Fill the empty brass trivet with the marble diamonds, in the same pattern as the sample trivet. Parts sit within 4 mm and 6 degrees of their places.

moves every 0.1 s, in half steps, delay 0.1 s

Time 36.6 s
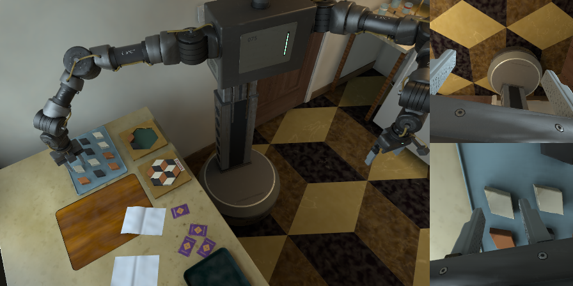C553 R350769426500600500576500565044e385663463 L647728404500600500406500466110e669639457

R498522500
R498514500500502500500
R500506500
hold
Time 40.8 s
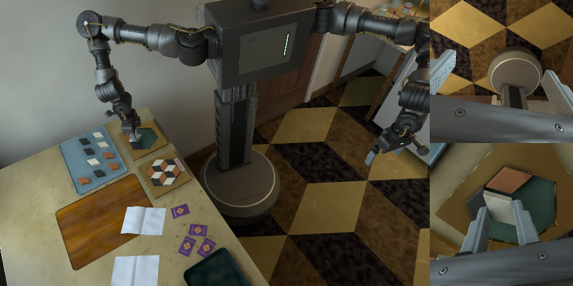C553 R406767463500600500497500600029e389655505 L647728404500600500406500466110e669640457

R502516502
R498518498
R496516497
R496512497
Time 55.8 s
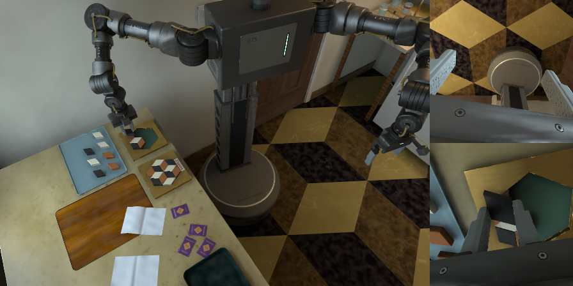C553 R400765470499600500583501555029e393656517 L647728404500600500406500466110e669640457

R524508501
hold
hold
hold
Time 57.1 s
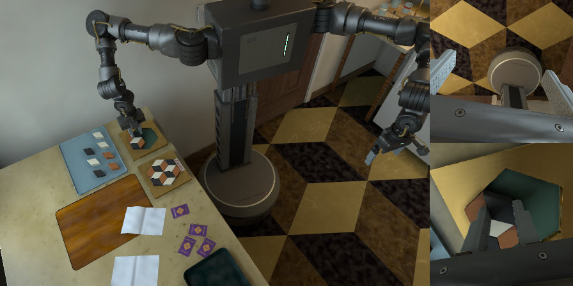C553 R406771471500600500585500553029e393661516 L647728404500600500406500466110e669640457

R500500498
hold
hold
R500500500500500500510
R500500500500500500506
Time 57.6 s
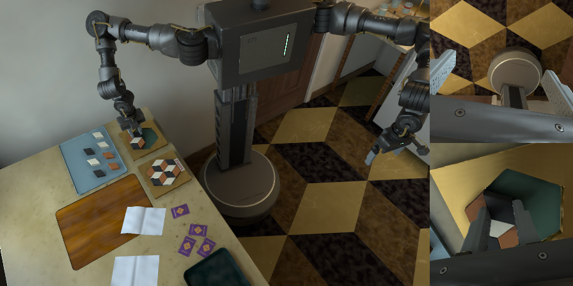C553 R406771471500600500585500553029e392661515 L647728404500600500406500466110e669640457

hold
hold
R500498500500500500505
R500490500e503498507
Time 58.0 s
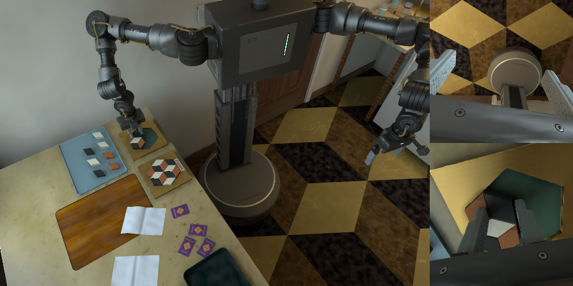C553 R406771470500600500585500553035e392661515 L647728404500600500406500466110e669640457

R498482498500500500509
R489480490500496500500
R477486480500494500500
R457490462500492500500
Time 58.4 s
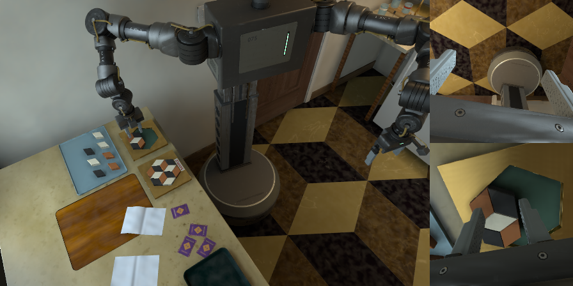C553 R404768469500600500584500555044e393659516 L647728404500600500406500466110e669639457

R443492449500490500500
R434494440500490500500
R428494437500490500500e483500447
R426496435500490500500e482506443
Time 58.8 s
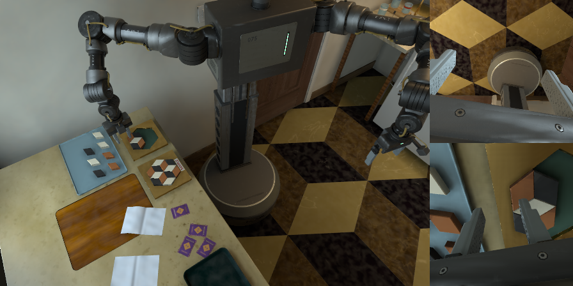C553 R392766459500600500580500560044e389657507 L647728404500600500406500466110e669639457

R426498435500490500500e485506437
R427502433500488502500e486506431
R427504433498488502500
R434506440500490500500
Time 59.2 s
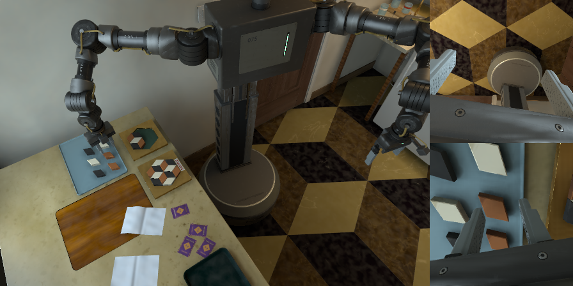C553 R377766445500600500575500566044e386658494 L647728404500600500406500466110e669640457

R441506449500490500500
R455508461500492502500
R469508475500494502500
R486504488
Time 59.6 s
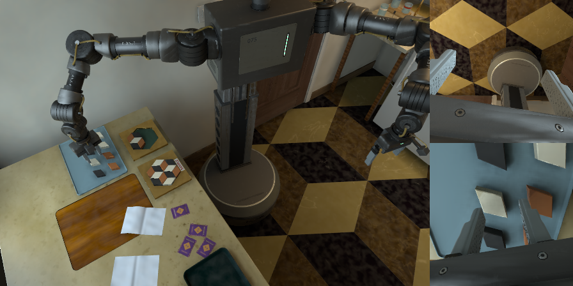C553 R365768436500600500571500571044e384659481 L647728404500600500406500466110e669640457

R496502497
hold
hold
hold
R498512498
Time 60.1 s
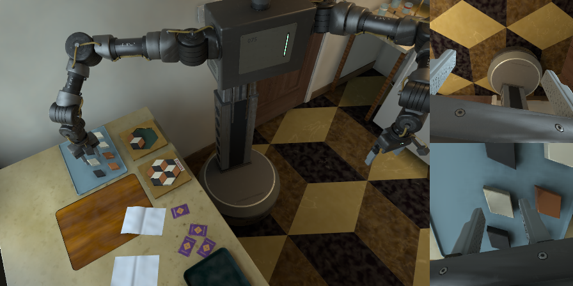C553 R364768435500600500570500571044e384660478 L647728404500600500406500466110e669640457

R498522498
R498520498
R500512498
hold
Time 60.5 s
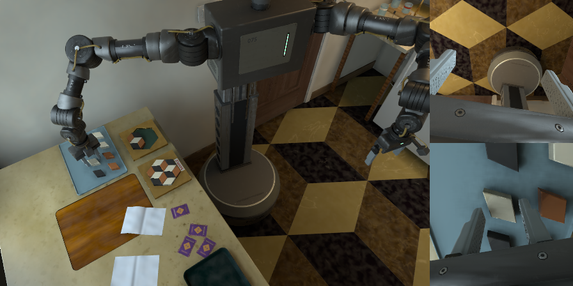C553 R364772434500600500570500571044e384661476 L647728404500600500406500466110e669640457

hold
hold
R500500502500500500474
hold
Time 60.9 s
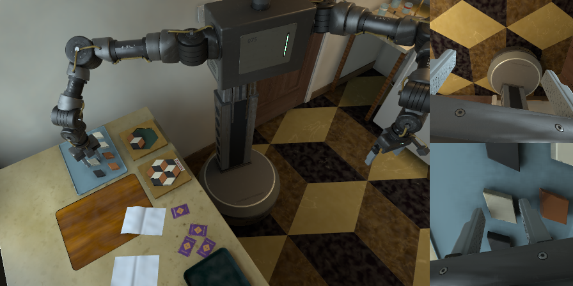C553 R364772434500600500570500571044e384662476 L647728404500600500406500466110e669640457

hold
hold
hold
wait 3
R500486500
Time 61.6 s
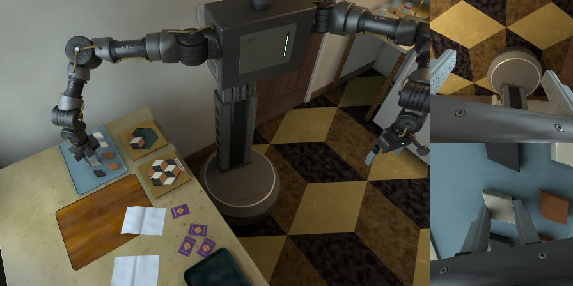C553 R364772434500600500570500571029e384662476 L647728404500600500406500466110e669640457

R504472501500498500500
R517468507500490500500
R536472515500478500500e499486534
R559482525498470500500e501486547
